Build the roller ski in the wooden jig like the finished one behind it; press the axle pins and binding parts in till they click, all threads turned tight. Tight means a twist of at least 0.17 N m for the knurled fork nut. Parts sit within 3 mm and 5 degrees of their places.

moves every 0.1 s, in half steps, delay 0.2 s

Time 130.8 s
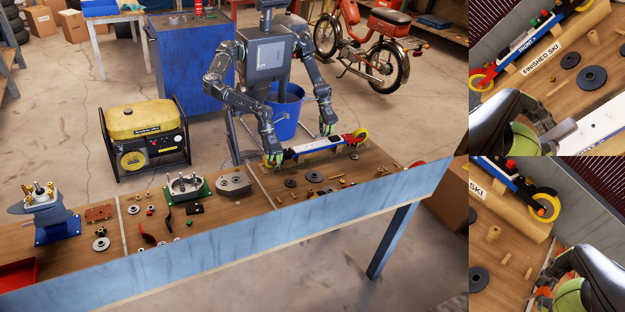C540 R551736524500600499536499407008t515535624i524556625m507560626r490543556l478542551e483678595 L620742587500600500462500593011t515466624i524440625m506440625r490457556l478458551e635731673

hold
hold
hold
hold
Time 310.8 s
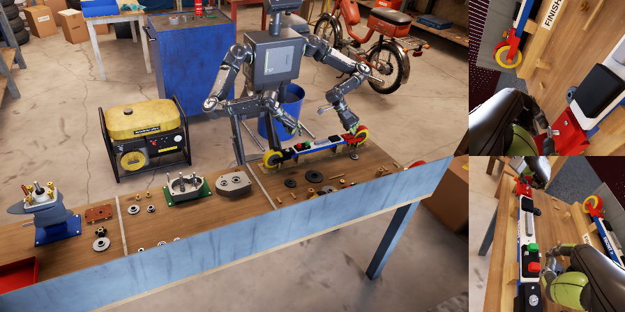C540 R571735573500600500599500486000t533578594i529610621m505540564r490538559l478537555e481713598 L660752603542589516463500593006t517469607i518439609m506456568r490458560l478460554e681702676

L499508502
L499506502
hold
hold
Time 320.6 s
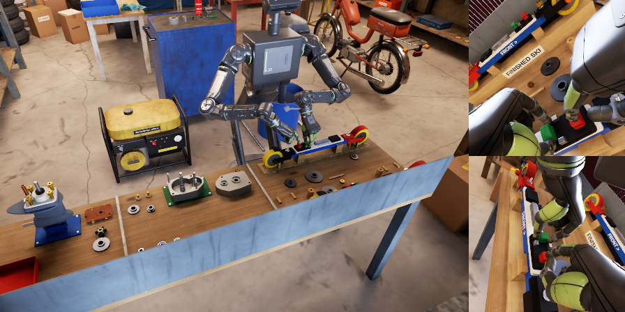C540 R571748573507600498599493486000t532578595i528610621m505540564r490538559l478537555e477719604 L598750580501600499455501589006t512463622i517428626m507455562r490457556l478459551e650716645

R500526503 Lt509464479i508552473r500500499
R500514503 Lt507471485i506546479
R500500503 Lt507475488i505542483
R500492503 Lt506478491i504538486
R500488503i499495502 Lt505480492i503534488
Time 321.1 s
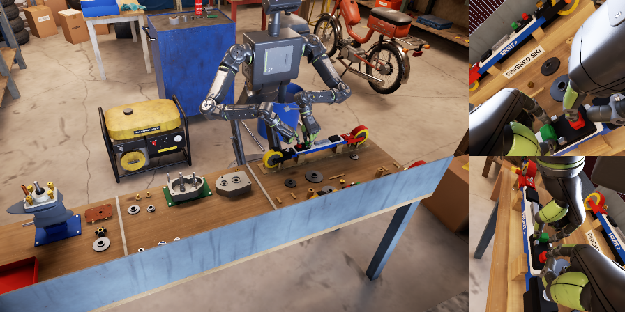C540 R571748573504600499599496486000t532578595i528610621m505540564r490538559l478537555e478718603 L598750580501600499455501589007t512464622i517429626m507455562r490457556l478459551e650716645

R499490504 Lt505480492i502530489
R499494504 Lt504483494i501524492
Ri500498501 Li500524492
Lt504483494
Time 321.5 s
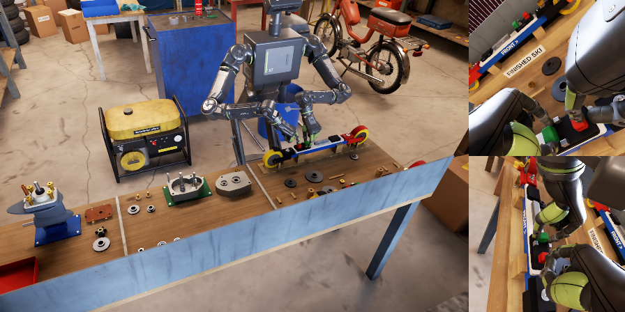C540 R570746573500600499599500485000t532578595i527606623m505540564r490538559l478537555e479717602 L599750579501600500455501589007t513468623i515435625m507455562r490457556l478459551e650716645

R502500501i501501499 Lt503482494i503521493
R500506503i502502499
R500510503
R500514503
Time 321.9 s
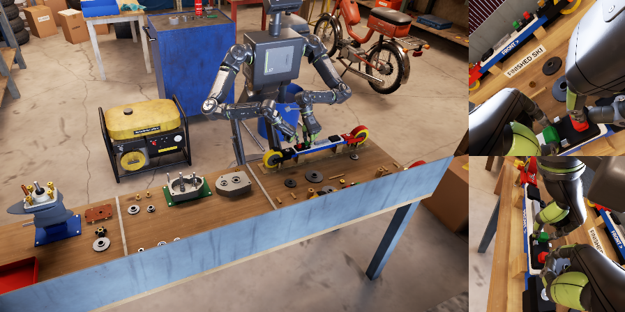C540 R571747573500600499599500485000t532578595i528606623m505540564r490538559l478537555e479717602 L599750579501600500454501589008t514468624i515435625m507455562r490457556l478459551e650716645

R500518503i501502499
R501522506
R501524506i501503499
R501526506i501503499
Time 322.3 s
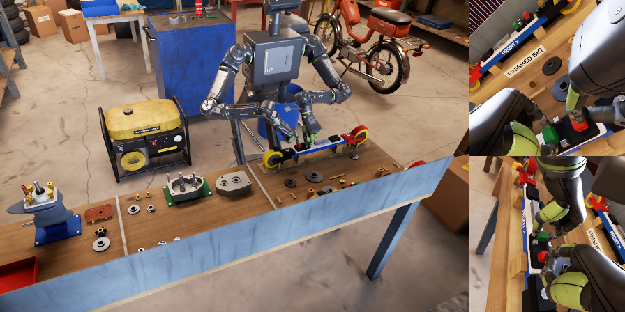C540 R570747573503600499599497485000t532578595i529607622m505540564r490538559l478537555e478718603 L599750579501600500454501589007t513468623i515435625m507455562r490457556l478459551e650716645

R502526504
R502526507i500502499
R502524507
Ri499500500
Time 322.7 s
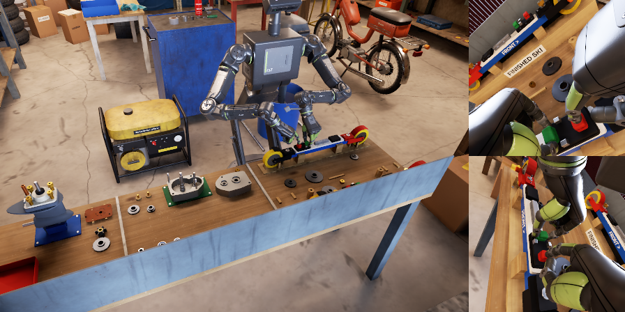C540 R570748572505600499599495485000t532578595i530611621m505540564r490538559l478537555e478718604 L599750579501600500454501589007t513468623i515435625m507455562r490457556l478459551e650716645

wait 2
R502524507i498499501 L499500504t504476491i505526490m500500501r500500501
R502526507 Lt506467484i507536483
R501528506 Lt506466483i506537482m500500502l501500501
Ri499498501 L496500502t504465482i502538480r500500501
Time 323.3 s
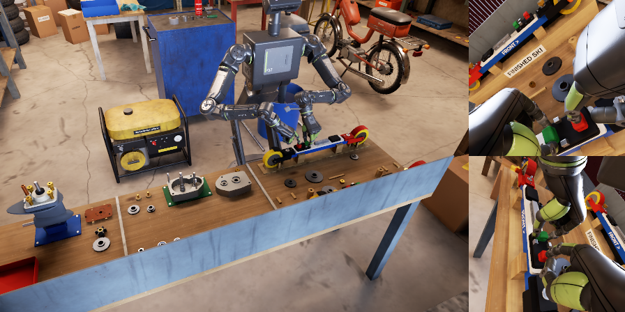C540 R570748573505600499599494485000t532578595i529611620m505540564r490538559l478537555e477718604 L599750579502600500454501589007t514467624i519435626m507455563r490457556l478459551e650716645

R501528506i499498502 L498496503t505465482i506539480
L500494503t507464481i508540479
R502530507 L500492503
Ri498498501 L500490503t507463480i508542478
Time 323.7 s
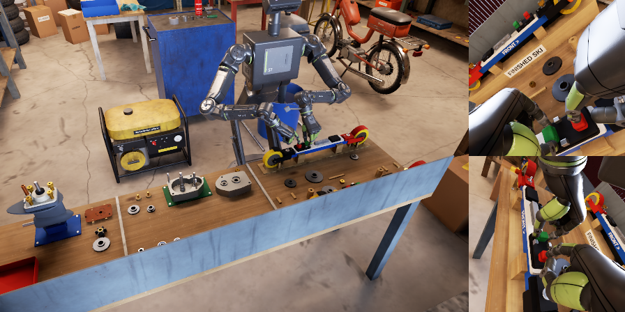C540 R570748573506600499599494485000t532578595i529611621m505540564r490538559l478537555e477719604 L599750579501600500454501589006t513466623i516435625m507455564r490457557l479459552e650716645

Ri498499501 L500488503t507462479i509542477
L500486503t507461478i509543476
L500484503i509544475
L500482503t507460477i509545474m500500499r499500499
Ri498497501 L500480503t507460476i510546473
L500478500t507459475i510547471l500500499
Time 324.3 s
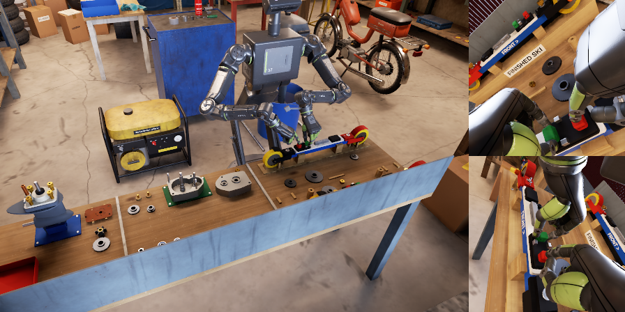C540 R571749572507600499599493485000t532578595i529612622m505540564r490538559l478537555e477719604 L599749580501600501454500589005t514465623i515434626m507455564r490457557l479459552e650716645

L500476500i510549470
Ri498498500 L500474500t508459474i511550469
hold
R501530506i498496501
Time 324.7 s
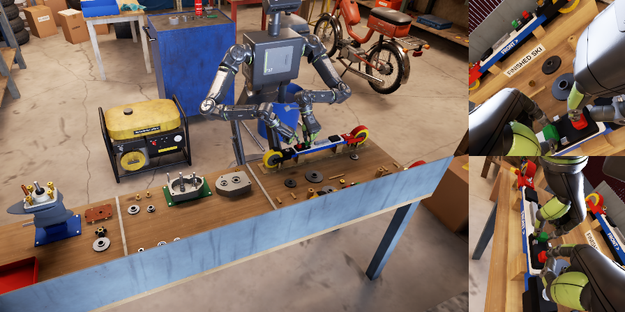C540 R571749573507600498599493485000t532578595i529612621m505540564r490538559l478537555e477719604 L599747580501600500454500589004t513463622i515432626m507455563r489457556l478459551e650715644

Ri498494502 L504500498t508462477m500500499
R502530504i499495502
R502532504i499495502
Ri499494502
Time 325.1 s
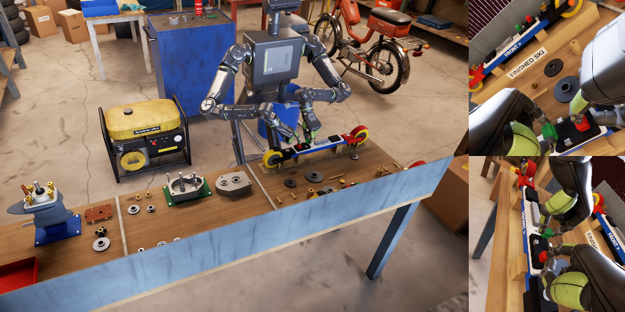C540 R571749573507600498599493485000t532578595i528612620m505540564r490538559l478537555e477719604 L599746580501600500454500589003t514461621i514431626m507455563r489457556l478459551e650715644

R499532504
L504502495
Ri499493504
Ri499492504
hold
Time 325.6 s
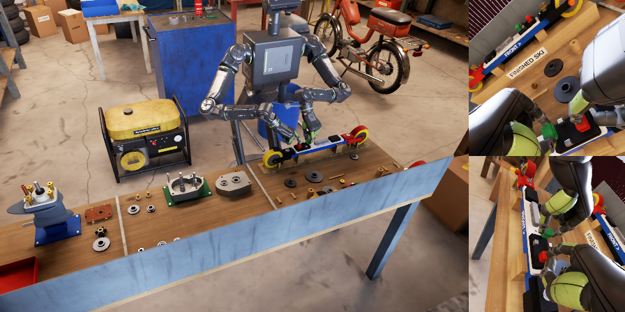C540 R571749573507600498599493485000t532578595i529612619m505540564r490538559l478537555e477719604 L599746579501600500454500589003t514461621i514431626m507455562r489457556l478459551e650715644

R501532506
R501526506i498491503 Lt506468482i510548474r500499499
R501510506i498491504 Lt505475488i508542481l500499499
R501498506i498490504 Lt504482493i506535487m500499499
R499490504 Lt503487496i504529491
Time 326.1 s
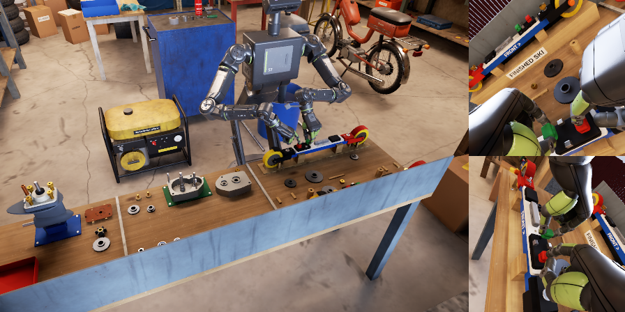C540 R571749573507600499599493485000t532578595i528612620m505540564r490538559l478537555e477719604 L599746579501600500454500589004t514462622i515431625m507455562r490457556l478459551e650715644

R498488503 Lt503487495i503523493
Ri500493502 Lt503485495i503516495m500500501
R499496504i500494501 Lt503486496i503514496
Lt502487496i502513496
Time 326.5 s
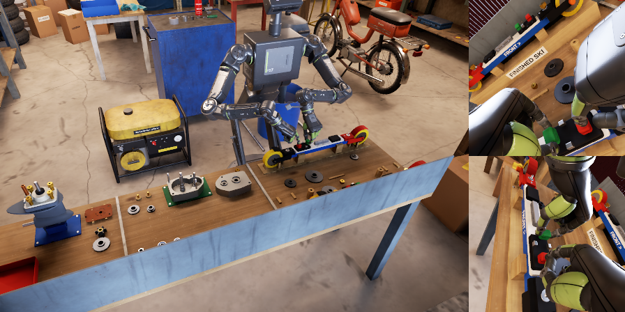C540 R571746573501600499599499485000t532578595i527605624m505540564r490538559l478537555e479717602 L599746579501600500454500589008t513469624i515437625m507454561r490456555l478458550e650715644

R500498503i500497501 Lt502488497i501512497
Ri501499500 Li501511497
Ri501500500 Lt502489497l500500501
Ri501502499 L499498504
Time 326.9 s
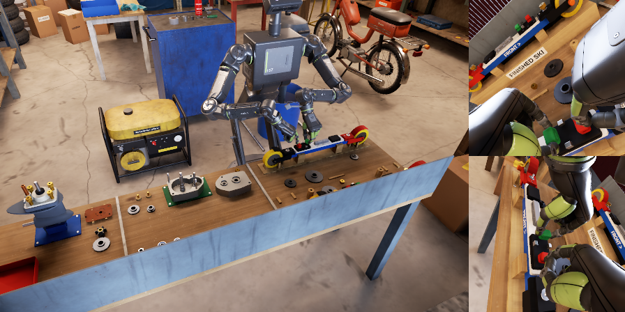C540 R570746573500600499599500485000t532578595i527602624m505540564r490538559l478537555e479717602 L599746579501600500454500589009t514469624i515436626m507454562r490456555l478458550e650715644

Ri501503499
Ri501504499 L499498504i501511497
Ri501505498
Ri501506498
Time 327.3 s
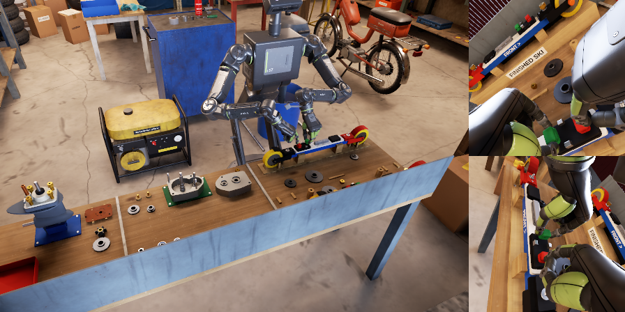C540 R570746573500600499599500485000t532578595i528603623m505540564r490538559l478537555e479717602 L599746579501600500454500589009t514469624i515436626m507454562r490456556l477458551e650715644

R500496503i501507498 L503496502
R490478503i500503499 L506488502502508507500
R475458503 L508480499505516514500
R450452497500488500500 L508492499503514512500
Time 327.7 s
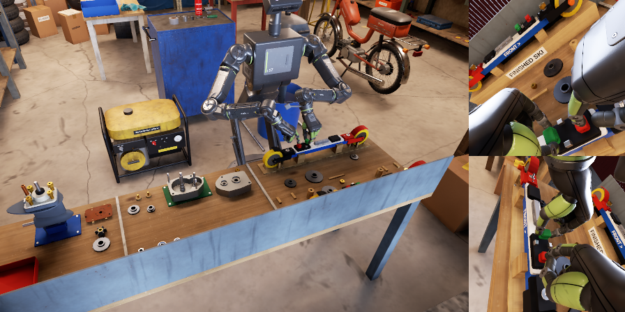C540 R570746573500600499599500485000t532578595i529611621m505540564r490538559l478537555e478716602 L599746579500600501455500589009t514469624i515436626m507454562r490456556l477458551e651714644

R425460485500476500500 L506512502
R408478472500470500500 L503514502500502503500
R400496463501468498500
R398508459501468498500
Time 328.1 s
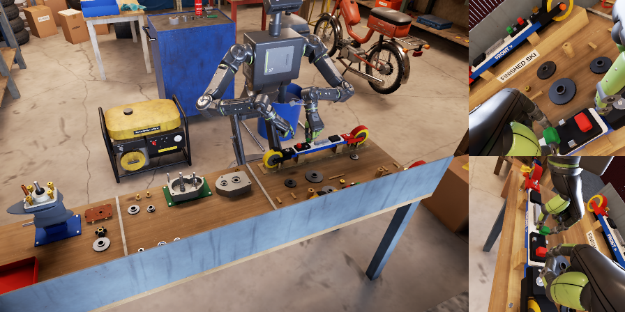C540 R557737571500600499600500497000t532578595i529610621m505540564r490538559l478537555e468709603 L600746579493600503463495593009t514469624i515436626m507454562r490456556l477458551e654715647

R399512460500466500500
R399512460499466502500 L500498503
R401512459499466502500
R401516459500468500500
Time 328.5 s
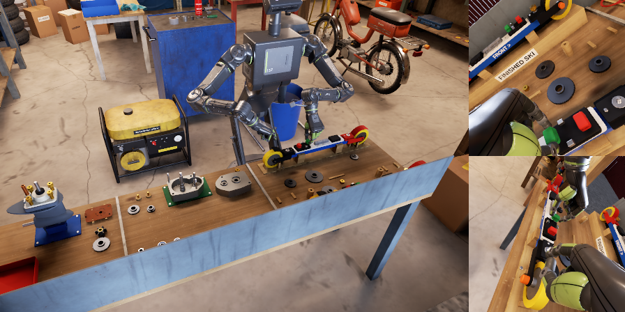C540 R535739562501600499598499521000t532578595i529610621m505540564r490538559l478537555e460705606 L600746579493600503463494593009t514469624i515436626m507454562r490456556l477458551e654715647

R402520460500468500500
R416540465499466502500
R432560473499466502500
R463568486500474503500
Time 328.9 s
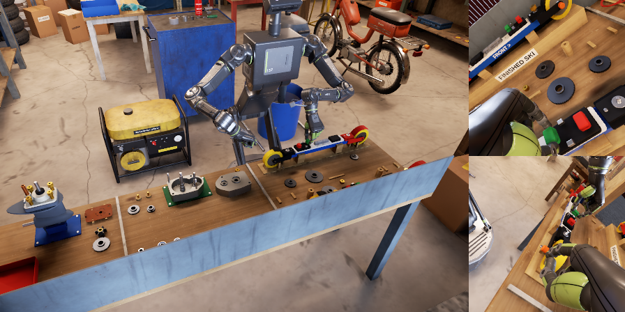C540 R513744552501600500590499544000t532578595i529610621m505540564r490538559l478537555e461703604 L600746579493600503463494593009t514469624i515436626m507454562r490456556l477458551e654715647

R490562497499484502500
R500540503499490502500
hold
R502498504499500502500
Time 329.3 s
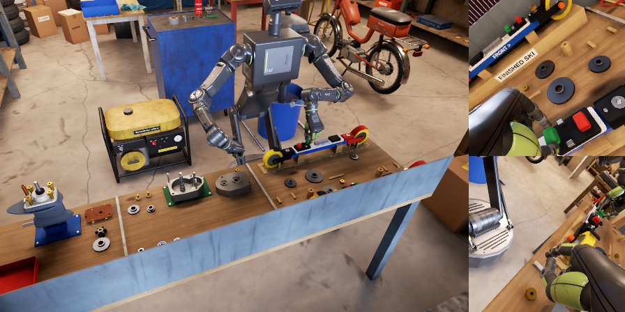C540 R506758550501600501581499558000t532578595i529610621m505540564r490538559l478537555e466706602 L600747579493600503463494593009t514469624i515436626m507454562r490456556l477458551e654715647

hold
R502498501
hold
hold
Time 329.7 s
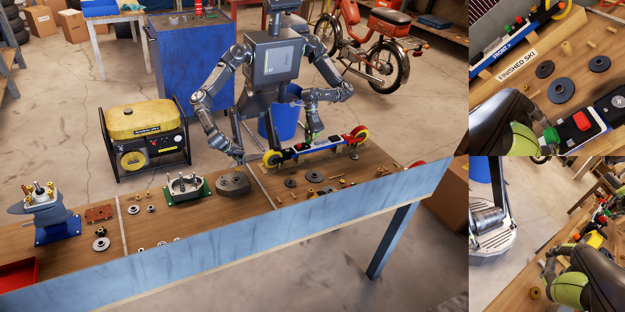C540 R506758550500600500581500559000t532578595i529610621m505540564r490538559l478537555e466706602 L600746579493600503463494593009t514469624i515436626m507454562r490456556l477458551e654715647

hold
Rt500495506i499499501m500499503
Rt498477521i496498502m500500521r500497511l501500502 Li502510497
Rt491441532i494497503m499523551r499507542l502497522
Rt487419523i494497502m499554557r498536561l499517548
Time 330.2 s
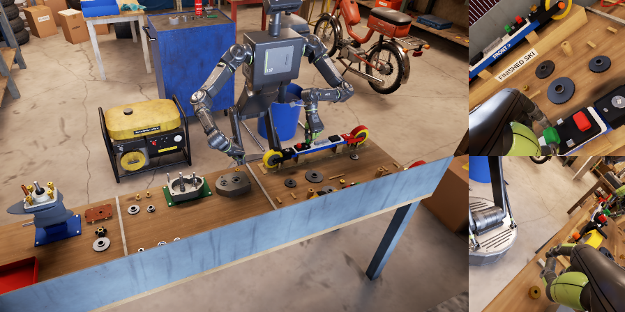C540 R506758550500600500581500559000t532576598i528610621m505539566r490537559l478537555e466706602 L600746579493600503463494593009t514469624i515436626m507454562r490456556l477458551e654715647

Rt487439511i496497502m499564540r498564551l493554549 Lt501488496
Rt490465498m499547513r499559524l491564528
Rt494483496r499533503l496552501
Rm500508499r500515498l500519495
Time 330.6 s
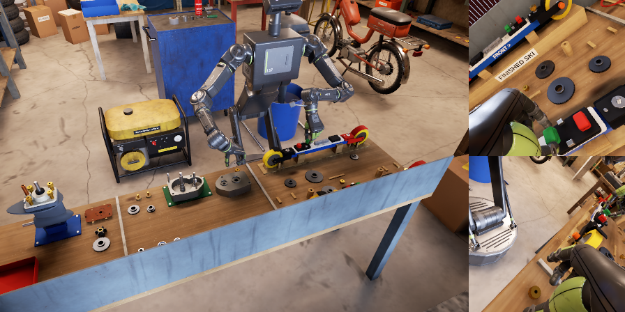C540 R506759550500600500581500559084t520500626i522607624m504593627r488579623l475567609e466706602 L600746579493600503463494593008t514468624i516435626m507454563r490456556l477458551e654715647

Rr499510498l501508496
Rl500505497 L500500503
L500504503503496500500
Rr500501500 L500506503
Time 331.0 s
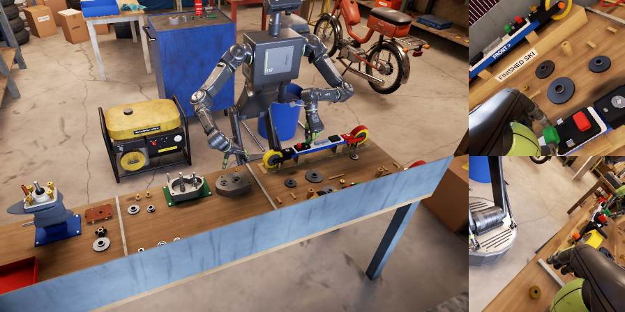C540 R506758550500600500581500559096t515488623i521604625m504606626r488605622l472600605e466706602 L600746579493600503463494593008t513468623i516435626m507454563r490456556l477458551e654715647

L500508503
Rl500502499 L500508503
L500508503t502490497
L500510503
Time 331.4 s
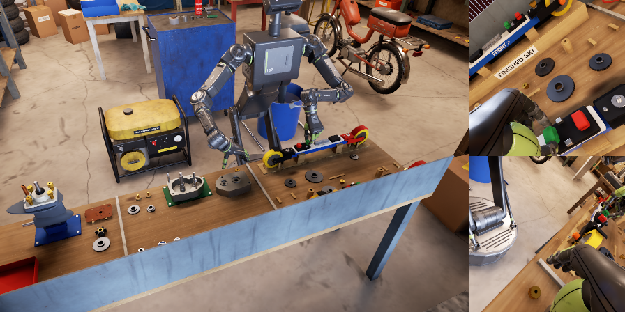C540 R506759550500600500581500559096t515488623i521604625m504606626r487607621l472603603e466706602 L599748579493600505461493592008t513468623i516435626m507454563r490456556l477458551e653716647

L503510502
L502498501
hold
L500500503
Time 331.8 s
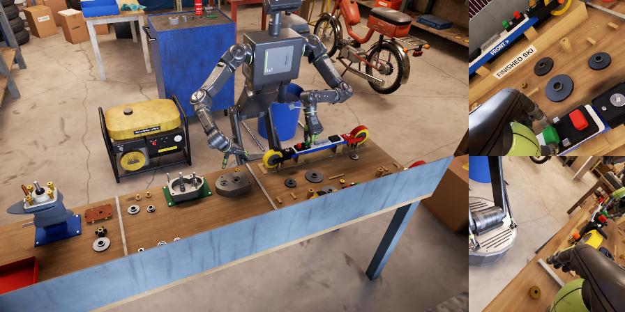C540 R506758550500600500581500559096t515488623i521604625m504606626r487607622l472604602e466706602 L599749579493600504461494592008t514468623i516435625m507454563r490456556l477458551e653716647

hold
hold
hold
Rt500501500i500499500m500499499r500499500l500499500 Lt503489497i501509498
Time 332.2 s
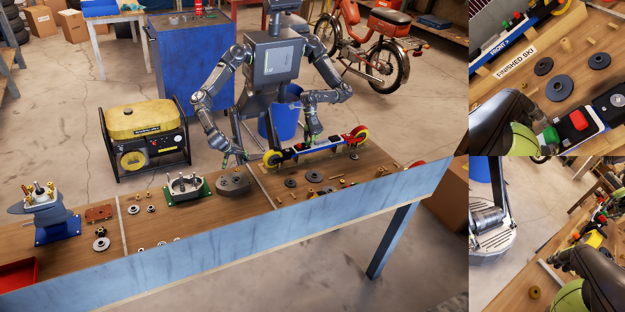C540 R506758550500600500581500559096t515488623i521604625m504606626r487607622l472604602e466706602 L599749579493600504461493592008t514468623i516435626m507454563r490456556l477458551e653716647

Rt500512502i500488501m500488500r500488500l500491505 Lt501495499i500504499
Rt500512501l500492504 Lt500501500i500499500
Rt500515501m500488500r500488500 Lt499503500i500498500
Rt500511500i500493499m500488500r500488500l501490504 Lt499505500i500496500
